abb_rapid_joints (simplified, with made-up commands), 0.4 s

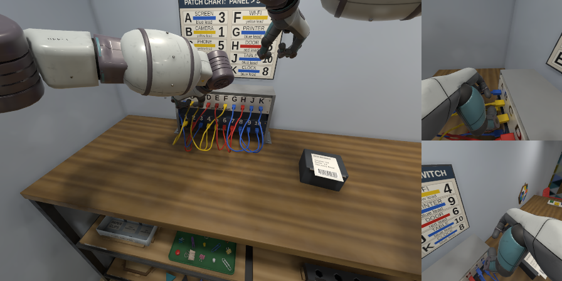R joints 161 43 -107 101 -111 99 -39, 840 -258 370, 53 9 -84, 18 -98 0, 14, tips 24 34 133, 26 83 135, 9 54 93. L joints 142 14 -108 80 -118 96 -23, 944 21 175, 55 -8 -83, -15 -99 -1, 13, tips 24 -35 134, 26 -82 135, 9 -54 92. Torso joints 289. Base. Head -5 34. Camera 264 -8 457, 83 -7 -56, -9 -100 0
T_ROB_R: MoveAbsJ [161.3,42.9,-106.9,101.5,-111.4,99.2,-39.2], v10, fine, tool0;
T_ROB_R: g_MoveTo 14.2;
T_ROB_R: Set_thumb [23.8,33.8,133.2];
T_ROB_R: Set_index [25.7,82.8,135.3];
T_ROB_R: Set_middle [9.0,54.1,92.7];
T_ROB_L: MoveAbsJ [141.8,14.2,-107.7,80.4,-117.9,96.0,-23.0], v10, fine, tool0;
T_ROB_L: g_MoveTo 12.8;
T_ROB_L: Set_thumb [24.4,-35.1,133.8];
T_ROB_L: Set_index [25.7,-82.2,134.8];
T_ROB_L: Set_middle [8.8,-54.4,91.7];
Set_torso [289.0];
Set_base [0.0,0.0,0.0];
Set_head [-4.9,33.9];

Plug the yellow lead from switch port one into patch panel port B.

T_ROB_R: MoveAbsJ [161.3,42.8,-106.9,101.5,-111.4,99.2,-39.2], v10, fine, tool0;
T_ROB_R: g_MoveTo 14.1;
T_ROB_R: Set_thumb [23.8,33.9,133.2];
T_ROB_R: Set_index [25.5,83.5,135.5];
T_ROB_R: Set_middle [9.0,54.2,92.8];
T_ROB_L: MoveAbsJ [145.7,18.9,-106.0,87.6,-116.0,99.1,-22.9], v150, fine, tool0;
T_ROB_L: g_MoveTo 15.3;
T_ROB_L: Set_thumb [24.4,-33.3,133.0];
T_ROB_L: Set_index [25.8,-83.5,135.6];
T_ROB_L: Set_middle [8.8,-54.4,92.3];
Set_base [-0.2,0.1,0.0];
